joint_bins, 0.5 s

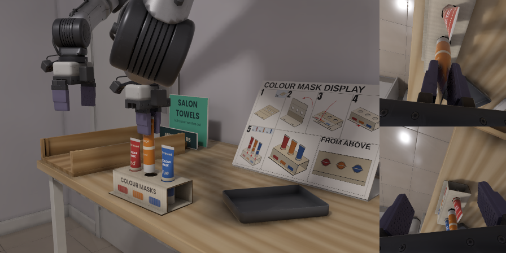R joints 60 43 -106 111 54 -66 -75, 373 -191 223, 0 0 -100, -44 -90 0, 94. L joints 22 4 -89 98 22 -94 40, 190 -98 171, 0 0 -100, -77 -64 -1, 17. Torso joints 690. Base. Camera 184 755 322, -10 -98 -17, -99 11 0

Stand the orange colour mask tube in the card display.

128 128 128 128 128 128 128 255 126 128 127 125 126 131 128 37 128 128 128 128
